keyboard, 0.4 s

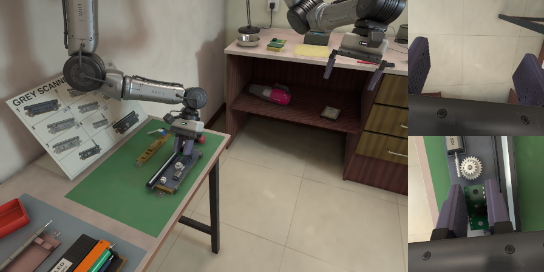R -93 554 674, -25 82 -52, -90 0 43, 23. L 356 298 624, -24 94 -23, -84 -8 54, 94. Base. Camera 621, -2 60 80, 100 4 0

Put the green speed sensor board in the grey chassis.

R> d13 f12 s3 x23
